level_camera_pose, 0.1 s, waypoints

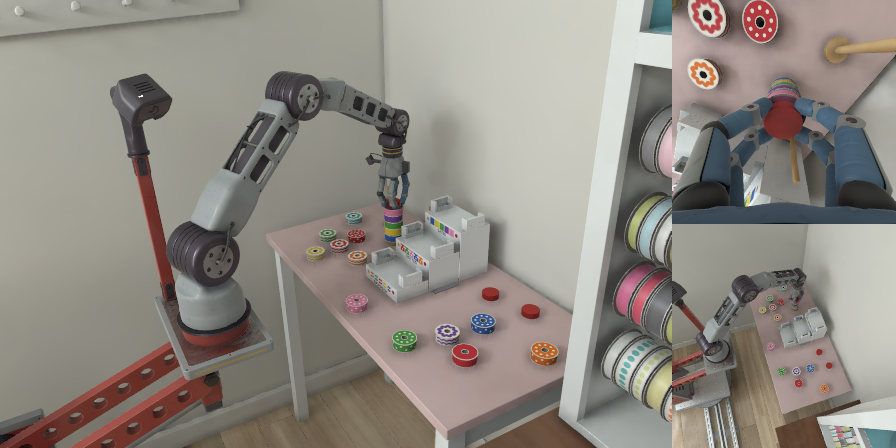R 131 714 1605, 0 100 0, 55 0 83, 24, tips 20 -20 146, 18 20 146, -18 19 146, -18 -20 146. Base. Camera 856, -3 44 90, 100 6 0
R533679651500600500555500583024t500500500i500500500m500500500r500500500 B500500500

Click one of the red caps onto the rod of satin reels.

R533679651500600499555500583027t500497500i500502500m500502500r500498500
